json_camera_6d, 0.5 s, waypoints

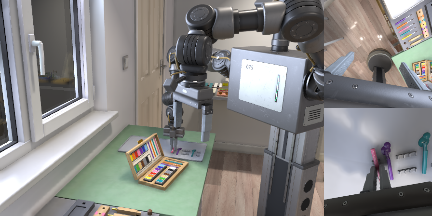R 65 221 1790, -2 96 29, 97 8 -22, 9. L 76 56 848, -2 96 29, -53 -25 81, 110. Base. Camera 756, 2 -96 -29
{"right": {"position": [0.065, 0.221, 1.790], "rotation": [0.240, -0.278, 0.930, 0.971, 0.085, -0.225], "gripper": 0.009}, "left": {"position": [0.076, 0.056, 0.848], "rotation": [-0.848, 0.140, -0.512, -0.530, -0.254, 0.809], "gripper": 0.110}, "base": [0.000, 0.000, 0.000]}

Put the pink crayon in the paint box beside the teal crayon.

{"right": {"position": [0.065, 0.189, 1.759], "rotation": [0.041, -0.289, 0.957, 0.999, 0.028, -0.034], "gripper": 0.008}, "left": {"position": [0.077, 0.056, 0.849], "rotation": [-0.848, 0.140, -0.512, -0.530, -0.255, 0.809], "gripper": 0.110}, "base": [0.000, 0.000, 0.000]}
